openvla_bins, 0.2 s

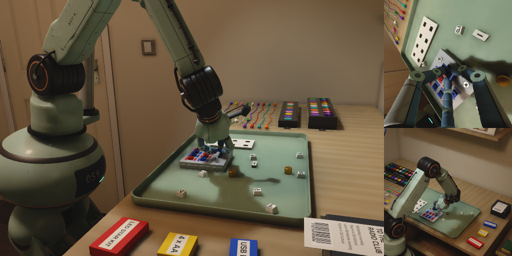R 76 53 901, 23 56 80, -22 83 -52, 15, tips 0 -15 147, 14 7 147, -14 8 147. Base. Camera 352, -4 -96 -27

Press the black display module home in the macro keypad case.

128 128 128 128 128 128 1 128 133 126 126 126 127 129 125 127 128 128 128
